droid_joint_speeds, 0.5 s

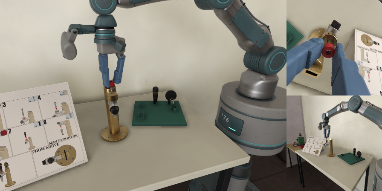R joints 4 46 54 2 77 76, 738 -39 283, 5 2 -100, 98 17 5, 21. Torso joints 219. Base. Camera 823 519 497, -32 -84 -43, -93 36 -2

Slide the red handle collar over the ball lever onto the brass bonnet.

[0.00, 0.01, 0.04, 0.00, -0.05, 0.00, 0.81, 0.000, 0.000, 0.000, 0.000]
